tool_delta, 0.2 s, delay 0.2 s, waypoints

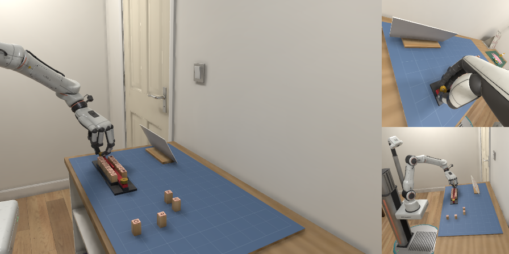R -370 426 1158, 0 100 2, 93 0 -36, 17, tips 21 47 176, 34 84 178, 9 86 178, -14 61 80, -31 59 72. Base. Camera 489, 1 26 97, 100 -3 0

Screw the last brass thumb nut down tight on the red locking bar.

R500500500499498592485t501512496i499492497m500492497r500500500l501499500 B500501500
